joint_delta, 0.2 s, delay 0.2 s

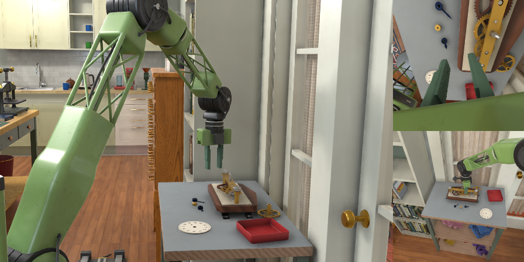R joints -8 27 103 0 50 121, 788 107 143, 0 -1 -100, 93 -37 0, 34. Torso joints 535. Base. Camera -353 -889 526, 72 68 -16, 69 -72 1

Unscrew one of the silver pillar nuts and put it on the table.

R482566368503564527500 B500500500
